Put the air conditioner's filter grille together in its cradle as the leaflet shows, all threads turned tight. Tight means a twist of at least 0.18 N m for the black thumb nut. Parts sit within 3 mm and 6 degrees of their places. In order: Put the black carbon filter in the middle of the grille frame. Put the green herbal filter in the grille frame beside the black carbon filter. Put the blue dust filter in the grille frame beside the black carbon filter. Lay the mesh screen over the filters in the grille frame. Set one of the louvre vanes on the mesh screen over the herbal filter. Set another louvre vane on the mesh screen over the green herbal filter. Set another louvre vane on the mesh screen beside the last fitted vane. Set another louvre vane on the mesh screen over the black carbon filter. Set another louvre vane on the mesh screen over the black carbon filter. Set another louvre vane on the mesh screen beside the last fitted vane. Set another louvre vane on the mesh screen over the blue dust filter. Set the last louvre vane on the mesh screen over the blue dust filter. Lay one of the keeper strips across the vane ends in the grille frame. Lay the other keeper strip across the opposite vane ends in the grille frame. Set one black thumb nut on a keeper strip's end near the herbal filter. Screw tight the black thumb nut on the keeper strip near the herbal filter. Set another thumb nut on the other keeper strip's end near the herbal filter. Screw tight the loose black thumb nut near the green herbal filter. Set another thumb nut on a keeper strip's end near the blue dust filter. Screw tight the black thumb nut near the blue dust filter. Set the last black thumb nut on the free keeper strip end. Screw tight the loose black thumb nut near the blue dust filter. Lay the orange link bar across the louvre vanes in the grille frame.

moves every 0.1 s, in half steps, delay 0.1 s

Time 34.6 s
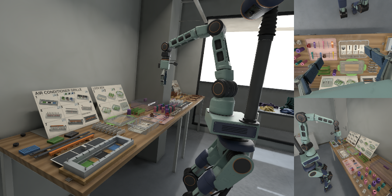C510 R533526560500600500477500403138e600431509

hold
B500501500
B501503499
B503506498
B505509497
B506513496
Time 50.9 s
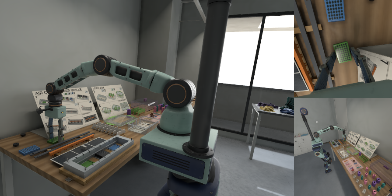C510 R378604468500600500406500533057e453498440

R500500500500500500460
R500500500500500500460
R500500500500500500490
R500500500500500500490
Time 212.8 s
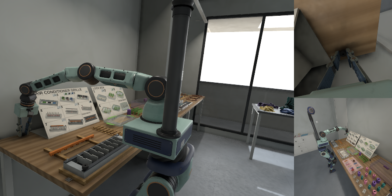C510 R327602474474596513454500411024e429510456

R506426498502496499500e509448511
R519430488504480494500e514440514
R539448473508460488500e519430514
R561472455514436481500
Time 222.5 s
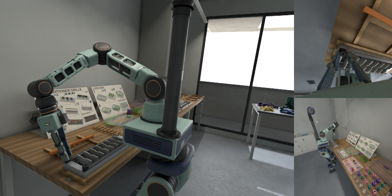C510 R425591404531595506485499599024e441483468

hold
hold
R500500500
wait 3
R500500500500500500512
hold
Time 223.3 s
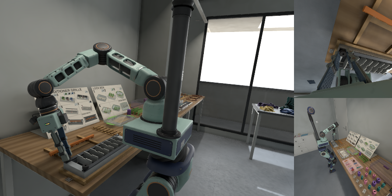C510 R425591404532595505485499599024e441483468

hold
hold
R500500500501500502500
R502502499498500505500
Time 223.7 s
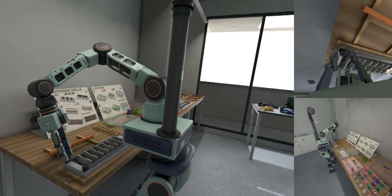C510 R425591404531595505485499599036e441483468

R502504499496500512500
R503502501496500521500
R504500500494500528500
R505500502494500533500
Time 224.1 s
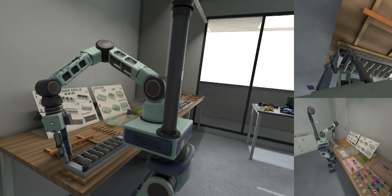C510 R425591404520598503486500599036e443479470

R505498502494500528500
R504498500495500519500
R502500499496500512500
hold
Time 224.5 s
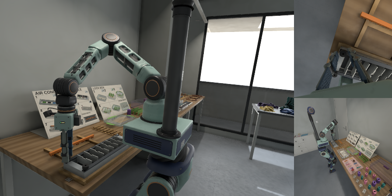C510 R427591404501600500485501599036e450470471

hold
R500500500500500500464
hold
hold
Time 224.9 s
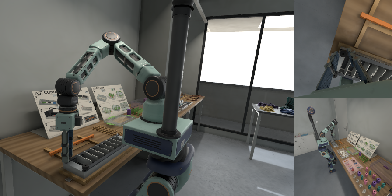C510 R426591404500600499486501599029e451469471

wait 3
R500502500
hold
hold
R500502500500524500500
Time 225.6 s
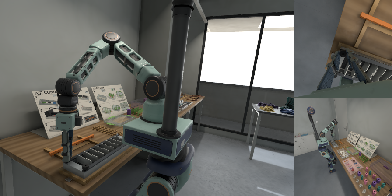C510 R427591404500600499486501599024e451469471

R500502500500552500500e500492489
R500502500499582498500
R500502500499606498500
R500502500499614498500
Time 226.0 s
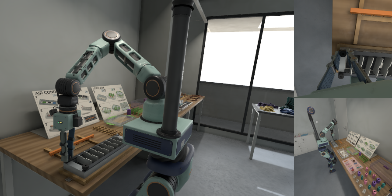C510 R426591404500600500522501598024e451466469

R500502500497616499500e509472470
R500504500497616499500
R500504500497618499500
R499504498499616498500e509474464
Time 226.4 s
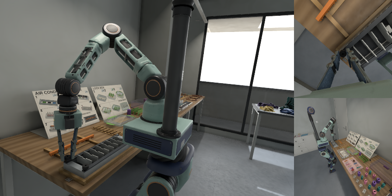C510 R426591404500600499589501546024e453460462

R499504498499614498500
R499504498499616498500
R499504498499616498500
R499504498499614498500e510478457
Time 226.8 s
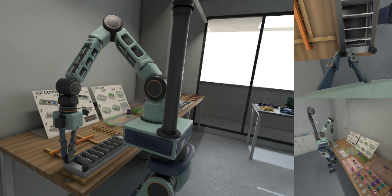C510 R426591405500600499592500460024e456453453

R499504498499614498500
R499504498497616499500
R499504498497618499500e511484459
R499504498499616498500
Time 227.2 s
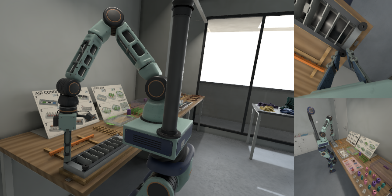C510 R426591405499600499528499404024e458448443

R499504498499616498500
R499504498497616499500
R499504498498616501500
R499504498498616501500e509492464
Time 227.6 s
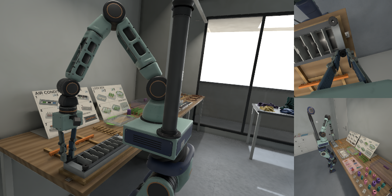C510 R426591405499600500444499417024e461446433

R499504498497616499500
R500504500497618499500
R500504500500618500500
R502504499500616500500
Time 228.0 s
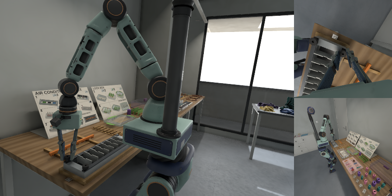C510 R426591405499600499400499491024e463444426

R502504499497614499500
R502504499499590498500
R502504499502564499512
R502504499502536499500
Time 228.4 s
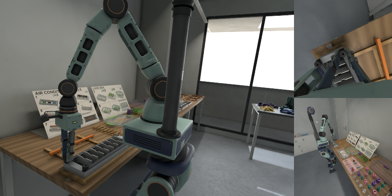C510 R426591405499600499424500565024e465443418

R500504500499512498500
hold
hold
hold
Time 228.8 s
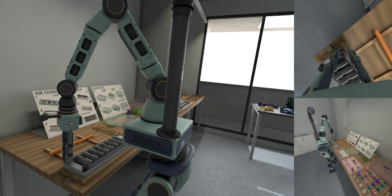C510 R426592405500600500435500576036e465444416

R502500499501476502500
R502500499501446502500
R500500500500418500500
R498500501502396499500
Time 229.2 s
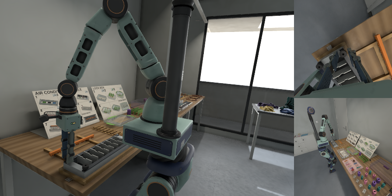C510 R427592404499600500422499563036e465444417

R500500500503384501500
R500500500501384502500
R500500500500386500500
R500500500500384500500
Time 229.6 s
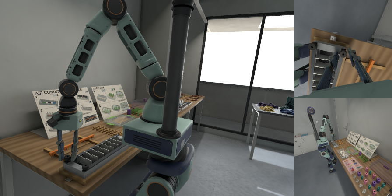C510 R426592404499600500401499485036e463444424

R500500500501384502500
R500500500501382502500
R500500500500384500500e486512549
R500500500502386499500
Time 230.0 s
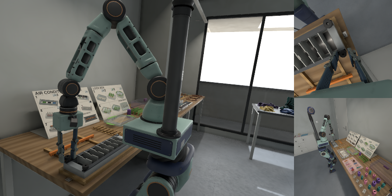C510 R427592404499600499450499414036e461445432

R498500501501384502500
R500500500501384502500e487516547
R501500502501384502500
R500500500501386502500
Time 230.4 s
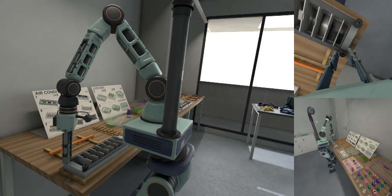C510 R427592404499600499534499406036e458448442

R499500498503384501500
R500500500503382501500e483528548
R500502500500384500500
R501500502500384500500
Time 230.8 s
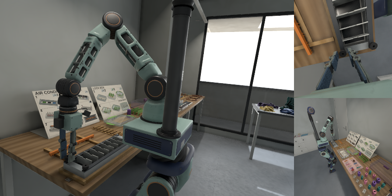C510 R426592404499600499594500466036e456453452

R500500500503384501500
R500500500503386501500
R500502500501384502500e489534541
R501500502501384502500
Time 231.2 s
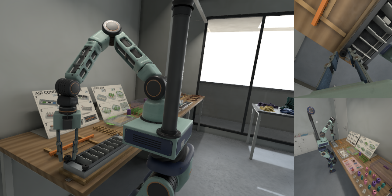C510 R426592404500600499586500551036e453459461

R501500502501384502500
R500500500501388502500
R500502500503410501500e491528525
R500500500502434499464
